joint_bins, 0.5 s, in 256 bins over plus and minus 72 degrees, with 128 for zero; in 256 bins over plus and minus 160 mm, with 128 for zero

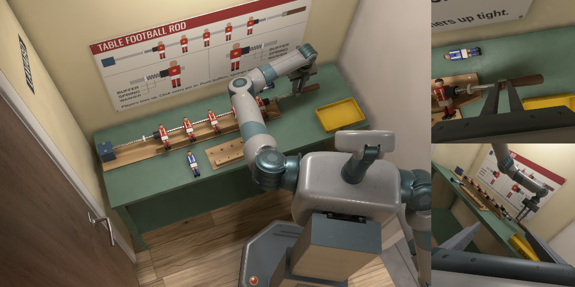R joints -36 25 -5 134 -92 34 -101, 345 -102 113, 60 79 -12, 73 -48 48, 128. L joints 70 22 -75 77 70 -92 80, 689 127 93, 0 0 -100, 47 -89 0, 22. Torso joints 822. Base. Camera -530 317 1791, 46 8 -89, 15 -99 -1

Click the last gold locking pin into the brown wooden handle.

128 128 128 128 128 128 128 255 132 129 130 132 131 123 130 43 128 128 128 128
